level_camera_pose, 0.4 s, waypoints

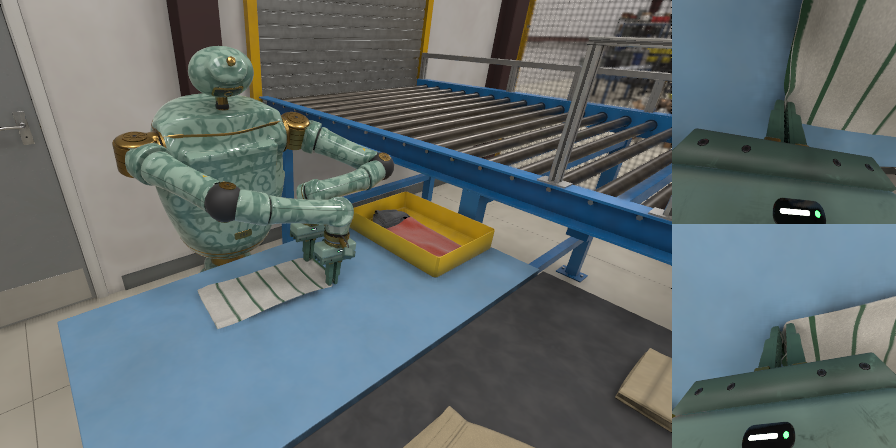R 5 641 887, -7 100 -6, -83 -9 -55, 9. L -70 640 1007, -6 100 -4, -83 -7 -55, 3. Base. Camera 655, 1 46 89, 100 -3 0
R501660472493600494417491445009 L482660502494600496417493445003 B500500500

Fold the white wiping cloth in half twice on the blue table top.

R506657475509600505417510445009 L487656505509599506417511445005
